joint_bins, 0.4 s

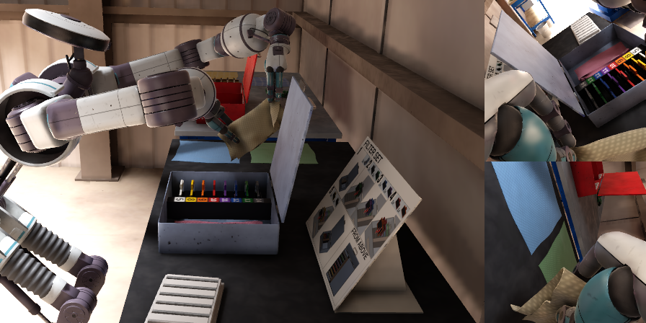R joints 147 36 -104 130 52 -45 12, 644 85 993, 68 0 -73, 0 100 0, 0, tips 21 54 150, 27 71 155, 6 67 152. L joints 137 39 -77 83 122 -83 -40, 763 91 1139, 0 0 -100, 1 100 0, 0, tips 21 -51 151, 29 -69 154, 6 -67 152. Torso joints 307. Base. Camera 593 -1654 1535, 4 94 -34, 100 -3 3

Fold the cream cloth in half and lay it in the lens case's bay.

143 129 131 129 190 132 115 0 128 128 128 128 128 128 128 128 128 126 134 129 143 127 132 135 0 128 128 128 128 128 128 128 128 128 127 128 128 128
